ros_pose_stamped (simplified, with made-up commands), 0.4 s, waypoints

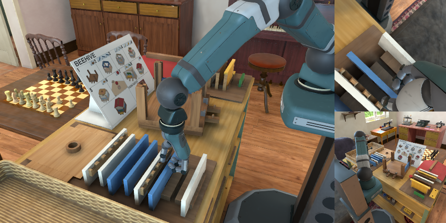R 440 455 94, 60 2 -80, -80 -3 -60, 6, tips 17 49 121, 23 68 96, 5 71 101. Base. Camera 192 964 611, 35 -77 -53, -91 -42 0
pose: {position: {x: 0.4401, y: 0.4554, z: 0.0941}, orientation: {x: -0.682, y: 0.659, z: -0.221, w: 0.227}}
gripper: {position: 0.0059}
thumb: {thumb_x: 0.0174, thumb_y: 0.0489, thumb_z: 0.1212}
index: {index_x: 0.0228, index_y: 0.0683, index_z: 0.0958}
middle: {middle_x: 0.0048, middle_y: 0.0713, middle_z: 0.1011}
base: {forward: 0.0000, left: 0.0000, turn_left: 0.000}

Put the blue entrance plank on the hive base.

pose: {position: {x: 0.4410, y: 0.4558, z: 0.0645}, orientation: {x: -0.682, y: 0.659, z: -0.220, w: 0.228}}
gripper: {position: 0.0060}
thumb: {thumb_x: 0.0175, thumb_y: 0.0491, thumb_z: 0.1211}
index: {index_x: 0.0227, index_y: 0.0675, index_z: 0.0962}
middle: {middle_x: 0.0048, middle_y: 0.0714, middle_z: 0.1011}
base: {forward: 0.0001, left: 0.0000, turn_left: 0.000}
